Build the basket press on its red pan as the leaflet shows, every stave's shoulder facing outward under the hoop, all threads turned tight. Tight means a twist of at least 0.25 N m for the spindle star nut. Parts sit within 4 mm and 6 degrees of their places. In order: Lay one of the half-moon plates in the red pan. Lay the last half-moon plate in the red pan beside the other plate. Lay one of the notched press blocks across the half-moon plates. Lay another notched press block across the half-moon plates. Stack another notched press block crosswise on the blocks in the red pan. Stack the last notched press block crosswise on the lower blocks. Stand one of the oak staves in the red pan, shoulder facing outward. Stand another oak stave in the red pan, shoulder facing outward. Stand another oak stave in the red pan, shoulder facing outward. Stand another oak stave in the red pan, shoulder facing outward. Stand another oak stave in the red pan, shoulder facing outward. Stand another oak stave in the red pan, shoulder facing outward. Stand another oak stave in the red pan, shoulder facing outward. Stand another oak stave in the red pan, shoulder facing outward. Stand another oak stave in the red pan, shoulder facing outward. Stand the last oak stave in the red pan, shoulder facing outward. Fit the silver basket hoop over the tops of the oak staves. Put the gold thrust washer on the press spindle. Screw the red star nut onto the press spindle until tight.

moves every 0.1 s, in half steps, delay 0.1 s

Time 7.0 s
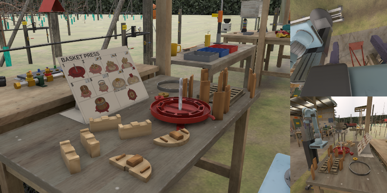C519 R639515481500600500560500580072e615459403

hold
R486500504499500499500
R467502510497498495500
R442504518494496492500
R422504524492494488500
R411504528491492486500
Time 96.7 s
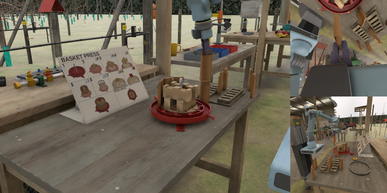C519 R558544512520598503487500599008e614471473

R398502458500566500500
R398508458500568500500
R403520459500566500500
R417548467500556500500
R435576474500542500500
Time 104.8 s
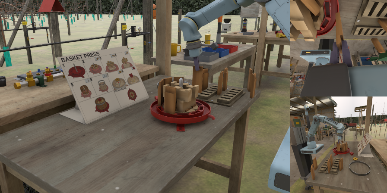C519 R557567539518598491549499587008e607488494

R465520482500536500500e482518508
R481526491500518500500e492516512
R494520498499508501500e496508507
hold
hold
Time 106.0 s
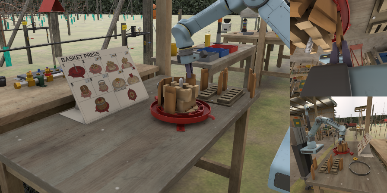C519 R552575535517598488559500580008e602492496

R500522500
R500512500
hold
hold
R500502500500500500510
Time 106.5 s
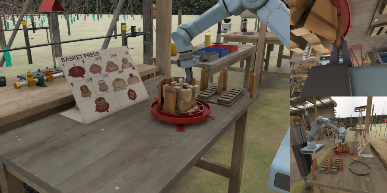C519 R552578535517598488559500580008e602493497

hold
R500502500500500500505
hold
hold
hold
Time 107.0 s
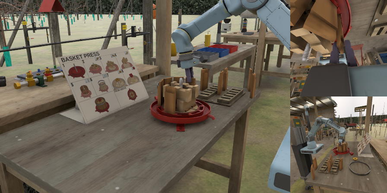C519 R552579535516598488559500580015e602493497

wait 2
R499482499
R500466500500498500500
R515460513500488497500
R535464533497472495500
R557478556495458490500
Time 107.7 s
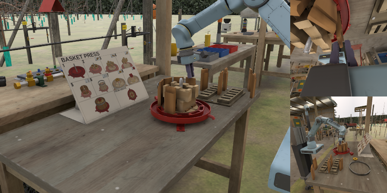C519 R554572537519598489554500584015e604491496

R571492571494446486512
R575500575495442485500
R575500578498440485500
R575498578499440486500e527508521
R575500581499440486500
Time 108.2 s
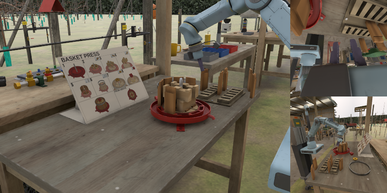C519 R573570556534594498506500600027e609494502

R578500580502440486500
R574500579505440486500
R572498578506440487500
R573498581506440487500
R573498581509440487500e553494513
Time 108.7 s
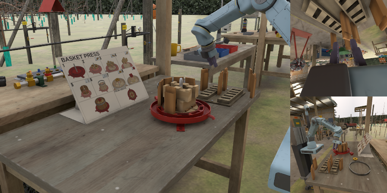C519 R594570577541588522452500588027e618493505

R570498581512440489500
R565500574512444492500
R556502566511448494500
R538514547507464495500
R521524524504482498500
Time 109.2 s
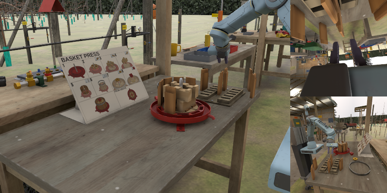C519 R612570597531582549415500553027e632493509

R505518507
R501506501
R500500500500500500500
hold
hold
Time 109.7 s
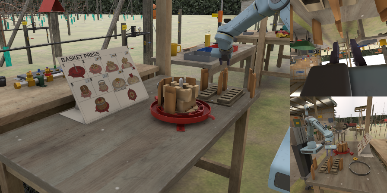C519 R613573599528581551413500549027e633494509

hold
R505510515
R513522528
R514538526
R506542514
